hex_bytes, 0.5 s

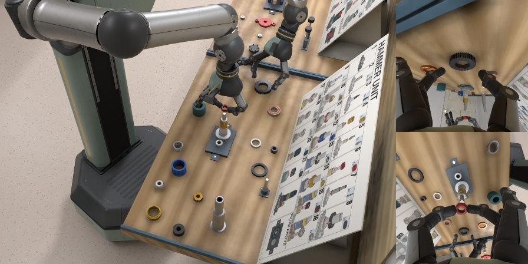R 72 1009 891, -1 100 1, -85 -1 53, 17, tips 0 -19 129, 23 78 145, 0 15 130, -23 83 143. L 219 1108 1110, -36 84 -41, 74 -1 -67, 65, tips 0 42 145, 23 -101 130, 0 -41 147, -23 -101 130. Camera 1945, 0 78 62, 100 0 0

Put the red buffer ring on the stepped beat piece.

7FD7F78BD8A482E7FEFBB8008008008008008008008008008008008008047FE7FE80080080079E800800800800800800800800800800800800
